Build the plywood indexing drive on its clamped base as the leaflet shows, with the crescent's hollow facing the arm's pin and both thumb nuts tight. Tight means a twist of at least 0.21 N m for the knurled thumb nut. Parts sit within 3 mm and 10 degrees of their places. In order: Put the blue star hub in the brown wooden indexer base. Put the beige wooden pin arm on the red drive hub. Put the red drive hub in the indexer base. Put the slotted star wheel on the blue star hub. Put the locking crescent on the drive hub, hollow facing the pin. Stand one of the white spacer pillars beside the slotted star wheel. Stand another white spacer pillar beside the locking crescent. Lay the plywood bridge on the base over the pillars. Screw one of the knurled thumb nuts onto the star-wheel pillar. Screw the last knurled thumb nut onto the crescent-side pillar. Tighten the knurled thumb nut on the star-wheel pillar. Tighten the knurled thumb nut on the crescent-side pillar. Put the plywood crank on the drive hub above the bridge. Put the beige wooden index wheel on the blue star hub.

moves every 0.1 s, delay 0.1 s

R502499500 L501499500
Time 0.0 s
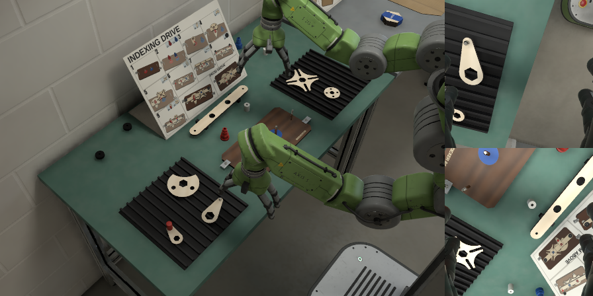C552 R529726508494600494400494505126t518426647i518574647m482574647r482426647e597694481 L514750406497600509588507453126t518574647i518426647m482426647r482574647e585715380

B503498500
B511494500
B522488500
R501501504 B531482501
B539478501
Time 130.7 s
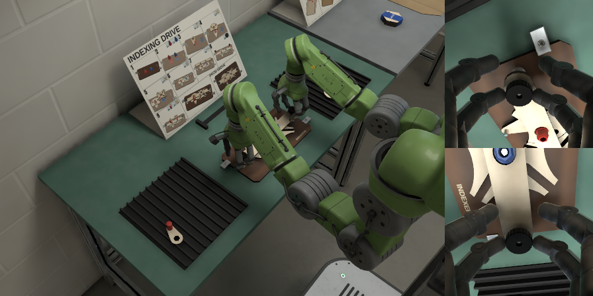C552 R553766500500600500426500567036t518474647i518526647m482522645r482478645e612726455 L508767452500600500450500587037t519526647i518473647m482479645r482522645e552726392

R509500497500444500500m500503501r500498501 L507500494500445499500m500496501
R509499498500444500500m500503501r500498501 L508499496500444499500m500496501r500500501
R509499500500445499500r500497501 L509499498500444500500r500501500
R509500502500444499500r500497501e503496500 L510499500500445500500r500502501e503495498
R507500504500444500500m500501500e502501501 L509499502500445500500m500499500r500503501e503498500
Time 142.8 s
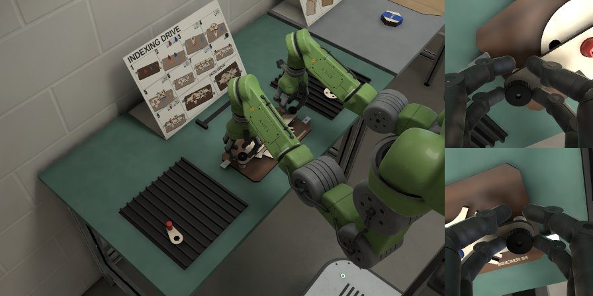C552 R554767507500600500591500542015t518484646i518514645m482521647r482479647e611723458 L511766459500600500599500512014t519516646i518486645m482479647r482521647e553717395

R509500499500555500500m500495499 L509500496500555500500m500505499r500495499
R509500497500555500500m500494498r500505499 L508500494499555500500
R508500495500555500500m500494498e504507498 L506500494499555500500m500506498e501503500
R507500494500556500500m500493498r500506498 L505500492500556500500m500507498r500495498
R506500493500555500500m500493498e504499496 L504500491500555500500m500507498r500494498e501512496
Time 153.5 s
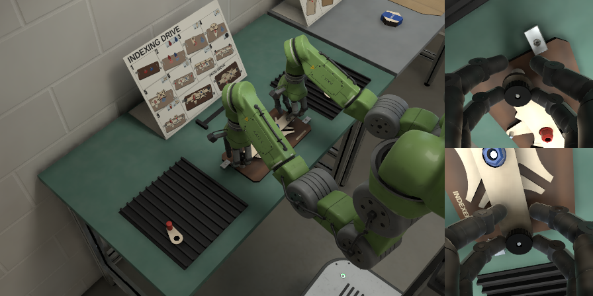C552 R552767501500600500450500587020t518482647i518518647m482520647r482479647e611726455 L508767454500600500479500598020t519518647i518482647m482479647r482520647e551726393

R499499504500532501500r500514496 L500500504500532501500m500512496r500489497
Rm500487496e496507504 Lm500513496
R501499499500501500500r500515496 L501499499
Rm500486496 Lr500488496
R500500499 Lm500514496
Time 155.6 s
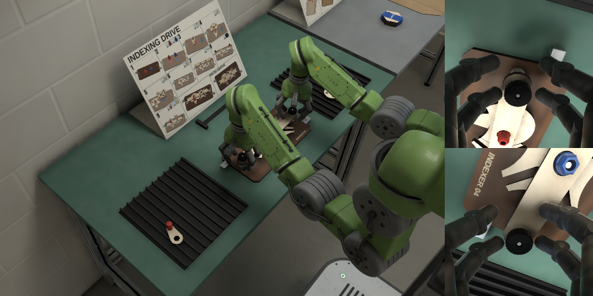C552 R555767499499600500401499510037t518474647i518527647m482525646r482475646e614725453 L510767451500600501408500540037t519527647i518474647m482474646r482526646e554723390

R508499502500444500500e501498500 L509499499500444500500e504493498
R508500503500445500500 L509499501500445499500
R507500504501445500500e502497500 L508500502500445499500e502494501
R506499506501444500500e501501500 L508500503500444500500e502498502
R505499507500444500500e500502502 L506499505500444500500e501499504
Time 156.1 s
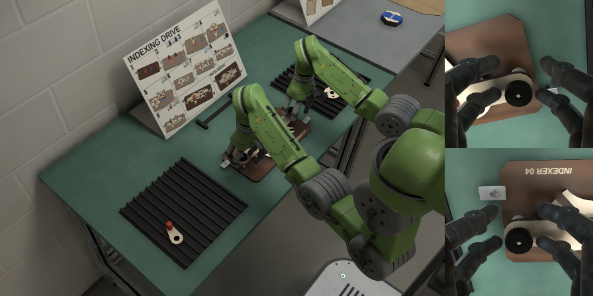C552 R559767501500600500442500418037t518474647i518527647m482526646r482474647e617723452 L515767451500600500420500440037t519527647i518474647m482474646r482526646e557719388

R503499507500444499500e499501503 L505499507500444500500e499497505
R501500507500444499500e497501503 L503499508500444500500e498497506
R499499508500444500500e497501504 L502499507501444500500e498494506
R497499507500444500500e497502504 L500499507501445500500e497495506
R495498506501444500500e496502504 L498499507501445500500e496495507
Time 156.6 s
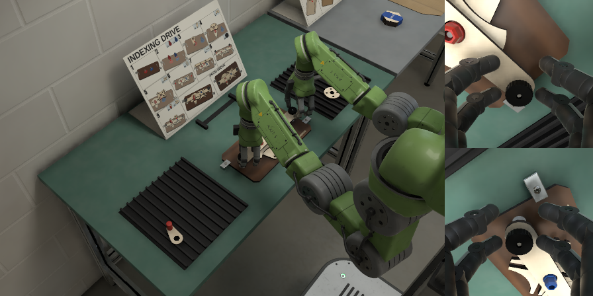C552 R559767505500600500543500410037t518474647i518527647m482526646r482474647e616723455 L516767456500600500514500401037t519527647i518474647m482474646r482526646e557717390

R495500505501444500500e496502503 L496499506500444500500e495493507
R493499504500445500500e497501503 L495499506501444500500e495494507
R492499502500444500500e495501504 L494500504501444500500e495496506
R492499500500444500500e496502503 L493499502501444500500e494496505
R492499498501444500500e496502502 L493499500500444500500e494497504
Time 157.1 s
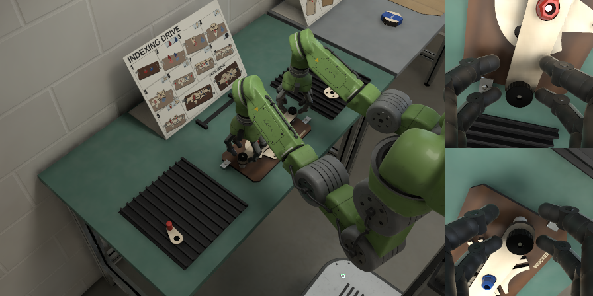C552 R556768508500600500600500494037t518474647i518527647m482526646r482474647e612723458 L513767459500600500593500464037t519527647i518474647m482474646r482526646e555714394

R493499496501445500500e496501501 L493499499500445500500e495498503
R494499495500444500500e496500500 L492499497501445500500e495499502
R494499494500444500500e497501501 L493499496501444500500e496498500
R495499492500445500500e498501500 L494500494500444500500e497500499
R497499492500448500500e498501499 L495499493500448500500e498498498
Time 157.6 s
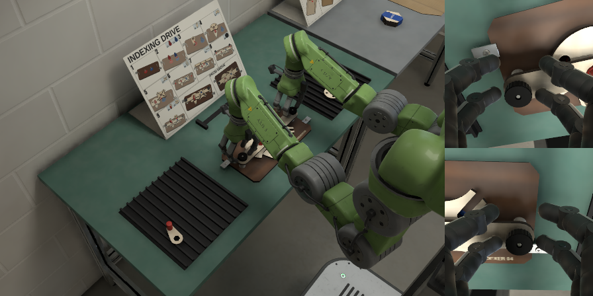C552 R552768506500600500554500584037t518474647i518527647m482526646r482474647e610724458 L509767458500600500577499564037t519527647i518474647m482474646r482526646e552712394

R499499495500468500500 L498499495500468500500
R500499497500489500500
hold
hold
R501499500500501500500t500503500i500497500m500498500r500503500e500495500 L500499500500501501500t500497500i500503500m500502500r500497500e499501501
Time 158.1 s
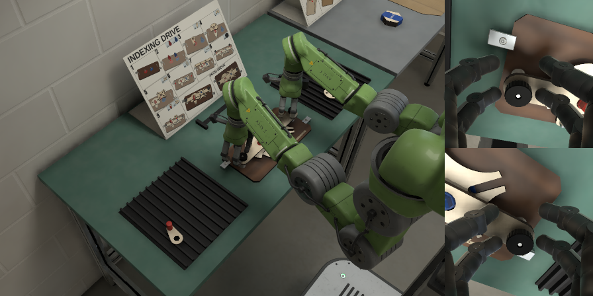C552 R551767504500600500518500598037t518474647i518527647m482526646r482474647e610722457 L508767457500600500547500588037t519527647i518474647m482474646r482526646e552712393

R501499500500502500500t500508500i500492500m500492500r500508500 L500499500500502501500t500491500i500505500m500508500r500492500
R501499500500503500500t500503499i500496499m500497499r500504499 L501499499500502500500t500495500i500505500m500510500r500495500
R501499500500503500500t500511496i500484495m500484495r500516495 L502500499500503500500t500495500i500505500m500505500r500495500
R501499500500504501500t500504500i500497500m500501500r500501500 L501499500500505500500t500496500i500505500m500499500r500501500
R501499501500509501500t500502501i500498501m500502501r500499500 L502500500500509500500t500499499i500501499m500502499r500498499
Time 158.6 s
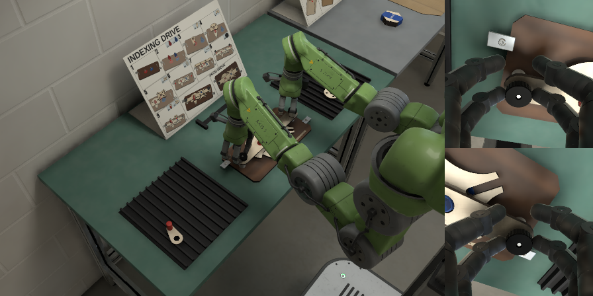C552 R551767504500600500522500598016t518483644i518516644m482520645r482480646e610721457 L508767457500600500551500586024t519519647i518480647m482479647r482522647e552712394

R503499503500527500500i500503502m500501501r500501500 L504500502500527500500t500495498i500507497m500511497r500491497
R504499505500546500500t500507498i500488496m500485496r500516495 L506499504500545500500t500490496i500515494m500520494r500482494
R506499506500554500500t500516492i500476488m500472488r500528488 L507499504500554500500t500484493i500523490m500527488r500473489
R507499505500555500500t500518491i500473486m500468485r500532485 L508499503500555500500t500486493i500521490m500530486r500471487
R508499503500555500500t500509495i500486493m500473488r500527487e502500501 L509499501500555500500t500494497i500510496m500526488r500474489e501513502
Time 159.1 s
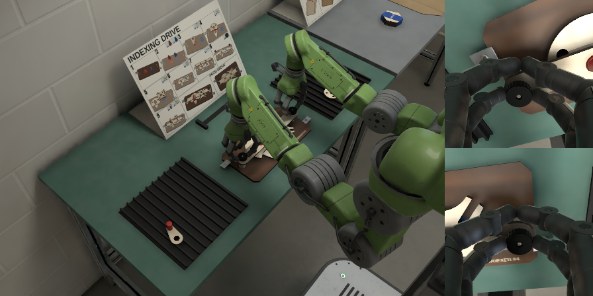C552 R553767507500600500580500560000t518492642i518504640m482520646r482480646e610724458 L510767459500600500595500532000t519507642i518496641m482481646r482520646e552714395

R509499502500556500500t500501500i500498500m500482493r500519493e505498500 L509499499500556500500t500501501i500500501m500517494r500483494
R509499500500556500500t500493502i500508503m500492497r500508497 L509499497500556500500t500508503i500489504m500507498r500493498
R509498498500555500500t500490503i500512505m500497499r500503499 L508499495500555500500t500509503i500488504m500505499r500495499
R508499496500555500500i500511504e505503498 L507499494500554500500t500505502i500492503m500508498r500493498
R508499495500555500500t500501500i500499500m500489497r500511497e504499496 L506499493499555500500t500497499i500503499m500514495r500486496e501504499
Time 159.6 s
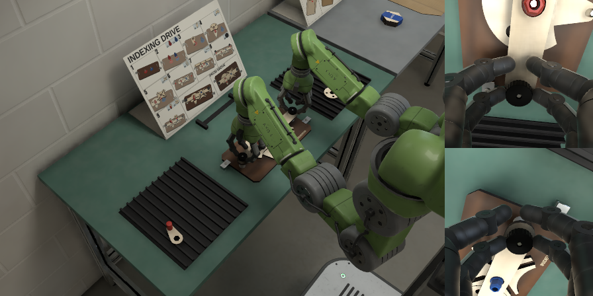C552 R557767507499600500592501460011t518485645i518511644m482521646r482480646e613727458 L515767458499600501575501434012t519515645i518487644m482480647r482521647e555721394

R507499493499555500500t500511496i500486494m500479492r500521492e504500496 L504499491499555500500t500490496i500514494m500522491r500478492
R505499492499555500500t500519491i500474486m500468485r500532484e503500496 L503499491500555500500t500489495i500516493m500524490r500476490e500504499
R503499491500555500500t500514493i500480489m500469485r500531485 L501499491500555500500t500494497i500509496m500522490r500478491
R502499490500555500500t500505498i500492496m500475489r500525489e502499496 L499499490500555500500t500501500i500500501m500517493r500483493
R500499491499555500500t500498501i500502501m500484495r500515495e501496496 L497499491499555500500t500508503i500489504m500507498r500493498e499504497
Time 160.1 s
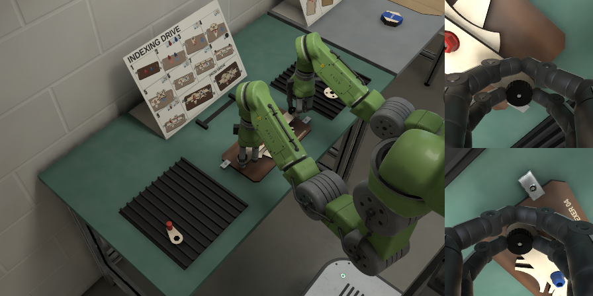C552 R560768504499600501511501401000t518492642i518503640m482520646r482481646e615728455 L516767454500600501480501402000t519508642i518496641m482481646r482520647e556725391

R498499491499555500500t500491503i500511504m500495498r500505498e500498497 L496499492499555500500t500508503i500488504m500505498r500495498e498499498
R496499491500555500500t500490503i500513505m500497499r500503499e498499498 L494499493500555500500t500504502i500493503m500508498r500493498e498499498
R495499492500556500500t500495502i500507503m500493498r500507498e497499499 L493499494500556500500t500496499i500505498m500515495r500486495e497499499
R494499494499556501500t500506498i500493497m500484494r500517494e496500500 L492499496500555501500t500489495i500515493m500523490r500478491e496500501
R493499495499555501500t500516494i500479490m500473489r500527488e495500501 L492499498500555501500t500489495i500516492m500526489r500476490e496500502
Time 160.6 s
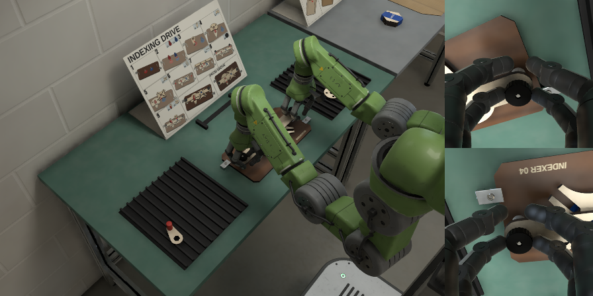C552 R558767500500600500420500441014t518483645i518513645m482521646r482480646e616727453 L513767451500600500405500468007t519512644i518489644m482480647r482520646e555726389

R492499497500555500500t500518492i500476487m500468485r500532484e494499502 L492499500500556500500t500494497i500509496m500524490r500478491e495500504
R492499499500556500500t500511495i500486492m500471486r500530485e493499503 L492499501500556500500t500500501i500500501m500519493r500483494e494499505
R492499500500556501500t500503498i500496498m500480492r500522491e493499504 L493498503500555501500t500507503i500490504m500508497r500494498e495499506
R493499500500555501500t500495501i500506502m500490496r500512496e497499502 L494499504500555501500t500509503i500488504m500506498r500496499e495501507
R493498501500556501500t500490503i500514505m500499500r500504499 L494499504500556501500t500505501i500493502m500509497r500494498
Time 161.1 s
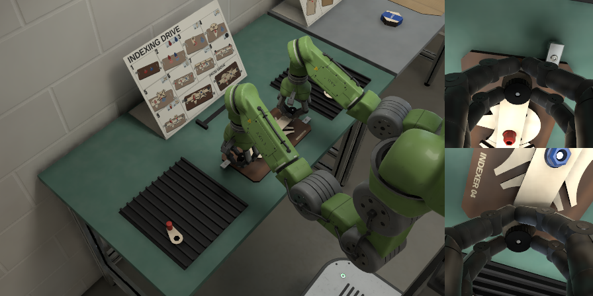C552 R554767500500600500408500540000t518491642i518503640m482519645r482480646e613727454 L509767452500600500425500566004t519511644i518491643m482479647r482519646e553726391

R493499502499556501500 L495499504500556500500t500497499i500504499m500516495r500488496
R494499504500556500500t500500501i500501501m500490497r500512496 L497500506500555500500t500489496i500514494m500524491r500480492
R496499506500552500500t500511495i500485493m500478491r500523490 L498500506501551500500t500486494i500520491m500530487r500473488
R499499504500532500500t500520490i500473485m500467483r500534483 L500499504501532500500t500491496i500513494m500528488r500474489
R501499502500512500500t500515492i500479488m500468484r500532484 L501499501500512500500t500498499i500504498m500522491r500480492
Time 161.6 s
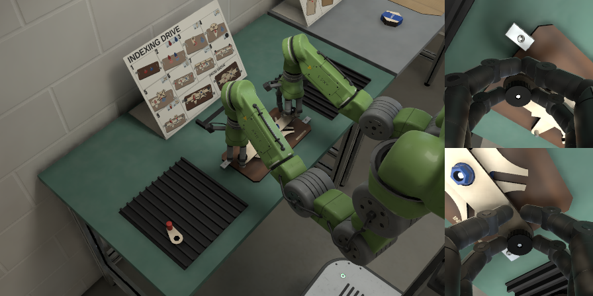C552 R551767502500600500482500598000t518491642i518505641m482520646r482480646e609730457 L507767455500600500513500599000t519507642i518496641m482480646r482520646e550728395

R502499500t500506497i500491496m500473488r500527488 Lt500505502i500493503m500512496r500490497
Rt500499501i500500501m500483494r500518494 Lt500510503i500487504m500506498r500496499
Rt500492503i500510505m500493498r500508498 Lt500508503
Rt500490503i500514505m500497499r500503499 Lt500501500i500499500m500512496r500489496
Rt500493502i500510503m500495498r500506498 Lt500493498i500509497m500518494r500483495
